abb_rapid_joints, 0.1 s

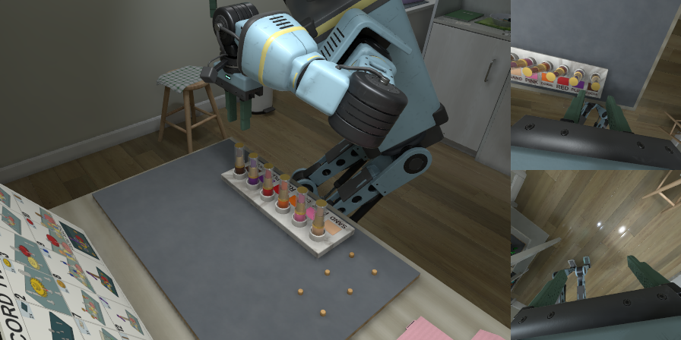R joints 9 125 38 110 123 -88 38, 438 -345 246, 0 0 -100, 0 -100 0, 110. L joints -27 104 80 129 109 -102 89, 371 343 184, 0 0 -100, 57 -82 0, 38. Torso joints 335. Base. Camera 384 1123 614, -5 -81 -59, -100 6 0
T_ROB_R: MoveAbsJ [8.5,125.1,38.4,109.8,123.3,-88.1,37.9], vmax, fine, tool0;
T_ROB_R: g_MoveTo 110.0;
T_ROB_L: MoveAbsJ [-26.6,104.0,80.5,128.6,109.1,-101.7,89.0], vmax, fine, tool0;
T_ROB_L: g_MoveTo 38.0;
Set_torso [335.4];
Set_base [0.0,0.0,0.0];

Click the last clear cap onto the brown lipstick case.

T_ROB_R: MoveAbsJ [8.5,125.1,38.3,109.9,123.3,-88.0,37.9], vmax, fine, tool0;
T_ROB_L: MoveAbsJ [-25.6,104.9,82.1,127.1,111.1,-103.7,89.1], vmax, fine, tool0;
Set_base [0.0,0.1,0.0];
